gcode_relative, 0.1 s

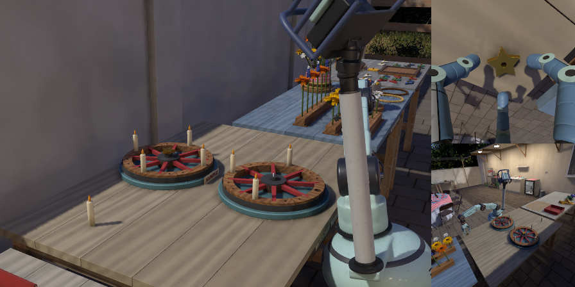R 119 -677 51, 0 1 -100, -2 -100 -1, 70, tips 0 -43 147, 37 22 147, -37 21 146. Base. Camera -270 1341 753, 45 -83 -34, -88 -48 1

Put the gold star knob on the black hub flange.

G4 P0
